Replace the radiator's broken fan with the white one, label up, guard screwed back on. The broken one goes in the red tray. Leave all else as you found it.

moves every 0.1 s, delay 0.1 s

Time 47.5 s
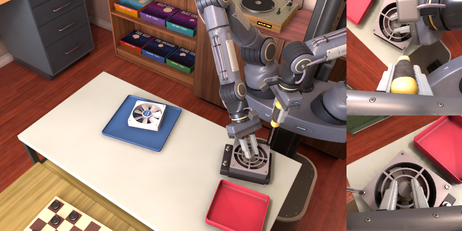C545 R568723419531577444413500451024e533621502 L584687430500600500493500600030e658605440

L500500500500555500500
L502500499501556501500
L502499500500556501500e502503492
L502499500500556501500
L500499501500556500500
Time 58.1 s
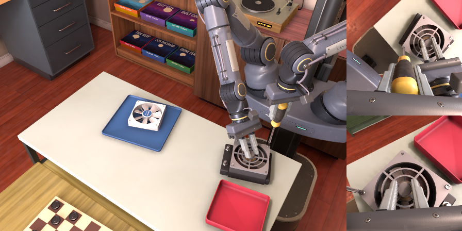C545 R568723419531577444413500451024e533621502 L584687430501600501400501499030e655603449

L503500501500556501500
L501500501500556500500
L501499500500556500500
L501499500500556500500
L503499500500557501500
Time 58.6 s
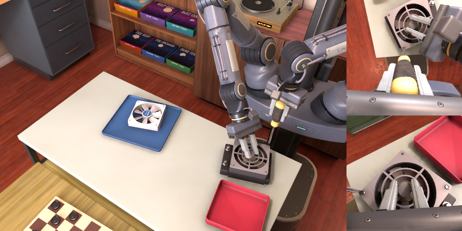C545 R568723419531577444413500451024e533621502 L584687430501600500437500577030e657604444

L501500501500556500500
L501499500500556500500
L500500500500553500500
L501502501500535500500
L501505501500510500500
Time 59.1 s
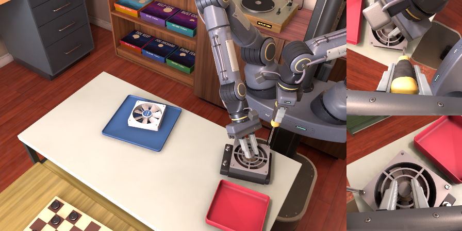C545 R568723419532577444413500451024e533621502 L584687430500600500530500595030e659606439

L501504500500482500500
L502502500500459501500
L500502500500448500500
L501502500500446500500
L500502501499446500500e495496513
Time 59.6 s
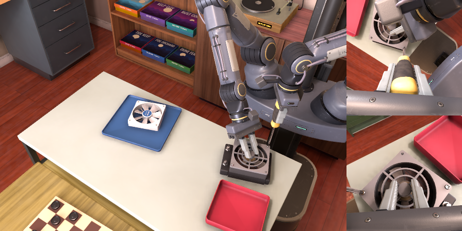C545 R568723419531577444413500451024e533621502 L584688430500600501497499600030e658605440

L501502501499446500500
L500502501499446500500
L501502499500446500500
L501502499500445500500
L501502501499445500500
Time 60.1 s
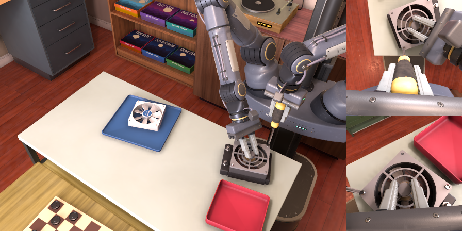C545 R568723419531577444413500451024e533621502 L584688430500600501418500557030e656604446

L500502501499445499500
L501502501499446500500
L501502499500445500500
L501502499500446500500
L501502500500446500500
